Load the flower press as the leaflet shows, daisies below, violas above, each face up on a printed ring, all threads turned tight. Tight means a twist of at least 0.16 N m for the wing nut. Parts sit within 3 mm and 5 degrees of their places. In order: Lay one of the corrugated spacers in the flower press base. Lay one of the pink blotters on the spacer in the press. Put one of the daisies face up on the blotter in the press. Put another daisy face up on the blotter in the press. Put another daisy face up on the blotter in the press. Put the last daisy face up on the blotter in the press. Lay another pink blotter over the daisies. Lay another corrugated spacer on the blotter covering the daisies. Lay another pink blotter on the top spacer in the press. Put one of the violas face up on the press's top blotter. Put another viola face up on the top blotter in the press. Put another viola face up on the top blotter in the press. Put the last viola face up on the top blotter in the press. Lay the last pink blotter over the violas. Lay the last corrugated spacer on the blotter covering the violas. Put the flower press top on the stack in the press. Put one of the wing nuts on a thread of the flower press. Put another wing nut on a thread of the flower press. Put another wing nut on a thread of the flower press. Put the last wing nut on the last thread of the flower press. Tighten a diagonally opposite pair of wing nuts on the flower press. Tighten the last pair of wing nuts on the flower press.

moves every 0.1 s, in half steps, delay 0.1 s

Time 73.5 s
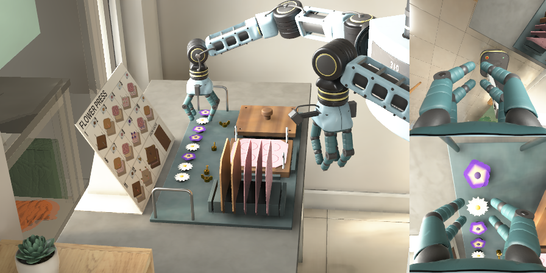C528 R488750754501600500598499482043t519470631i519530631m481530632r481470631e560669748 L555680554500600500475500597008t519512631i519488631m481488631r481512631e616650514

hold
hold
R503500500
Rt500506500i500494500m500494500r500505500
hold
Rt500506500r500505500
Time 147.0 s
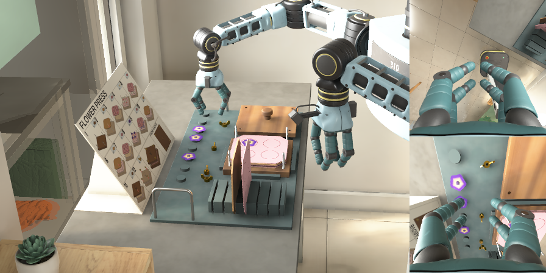C528 R494731730502600500598498482044t519470631i519530631m481530632r481470631e567664753 L555680554500600500475500597008t519512631i519488631m481488631r481512631e616650514

R456566551501500504500
R483556523
hold
hold
hold
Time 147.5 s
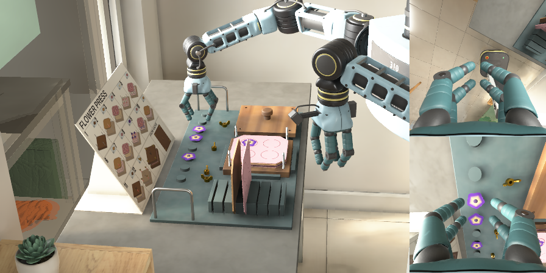C528 R486741739500600500598499482044t519470631i519530631m481530632r481470631e560666748 L555680554500600500475500597008t519512631i519488631m481488631r481512631e616650514

hold
hold
hold
R500518500
R497538500
R494554499
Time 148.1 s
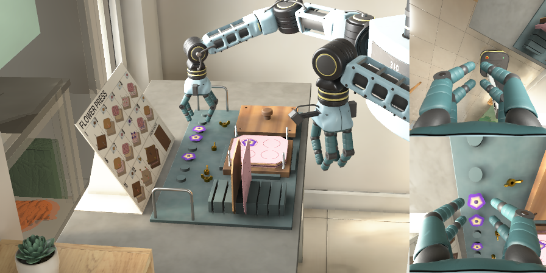C528 R486743739500600500598500482044t519470631i519530631m481530632r481470631e559666748 L555680554500600500475500597008t519512631i519488631m481488631r481512631e616650514

R494558499
R496546501
R500530500
hold
hold
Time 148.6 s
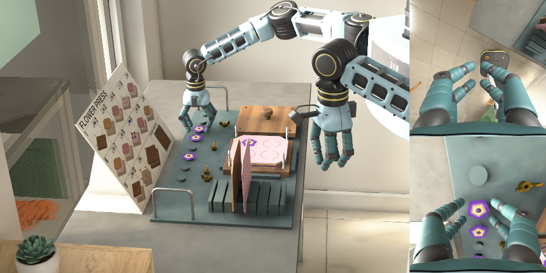C528 R485752739500600500598500482044t519470631i519530631m481530632r481470631e556669745 L555680554500600500475500597008t519512631i519488631m481488631r481512631e616650514

hold
Rt500506500i500495500m500494500r500505500
hold
Rt500506500i500495500r500505500
Rt500506500i500494500m500494500r500506500
Rt500506500i500494500m500494500r500506500
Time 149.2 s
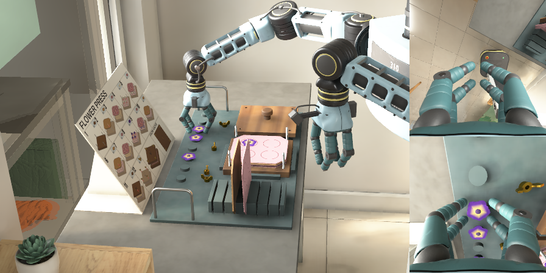C528 R485752739500600500598500482034t519476631i519526631m481525632r481474631e556669745 L555680554500600500475500597008t519512631i519488631m481488631r481512631e616650514

Rt500506500i500494500m500494500r500506500
Rt500501500i500497500m500499500r500506500
Rt500504499i500496499m500495499r500504499
Rm500495498
Rm500494498r500502499
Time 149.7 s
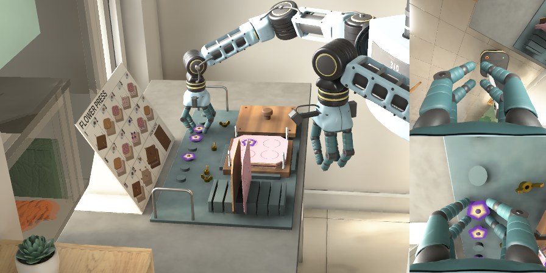C528 R485752739500600500598500482026t519480632i519522632m481522632r481480632e556669745 L555680554500600500475500597008t519512631i519488631m481488631r481512631e616650514

Rr500502499
hold
hold
R502472499
R503440498
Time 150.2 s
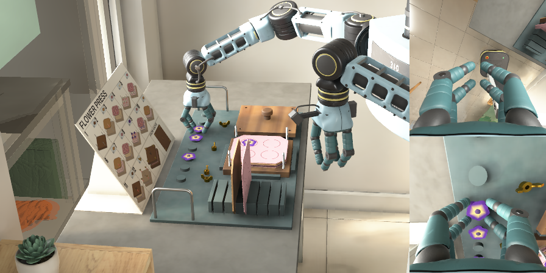C528 R485752739500600500598500482026t519480632i519522631m481521631r481480631e556669745 L555680554500600500475500597008t519512631i519488631m481488631r481512631e616650514

R514402489
R531382479
R564398452
R596428427
R620460406
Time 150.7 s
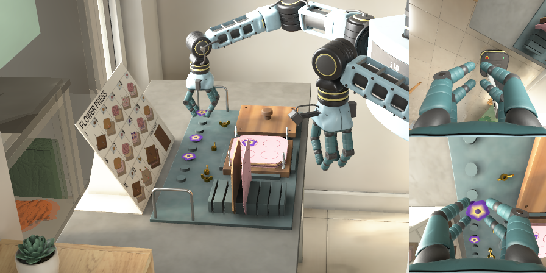C528 R490735735499600500598501482026t519480632i519522632m481521631r481479631e563665750 L555680554500600500475500597008t519512631i519488631m481488631r481512631e616650514

R631480398
R636488394
R637492393
R639494392
R639496392
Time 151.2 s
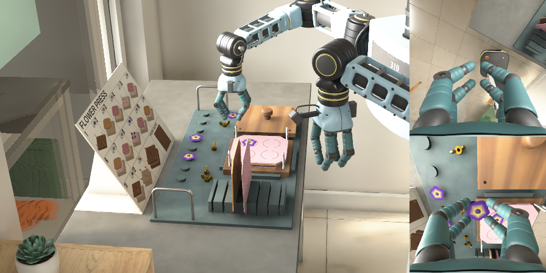C528 R514731715498600501598502482026t519480632i519522632m481521631r481479631e577666758 L555680554500600500475500597008t519512631i519488631m481488631r481512631e616650514

R634504396
R625514403
R592534430
R559548458
R528544481
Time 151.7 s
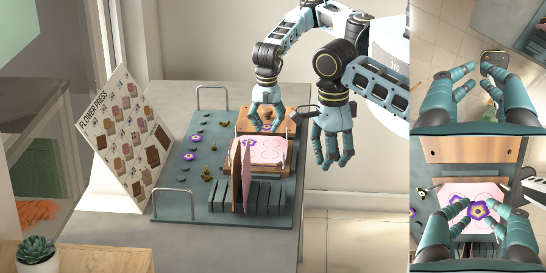C528 R537734697499600501598501482026t519480632i519522632m481521631r481479631e581667759 L555680553500600500475500597008t519512631i519488631m481488631r481512631e616650514

hold
hold
R504502499
hold
hold
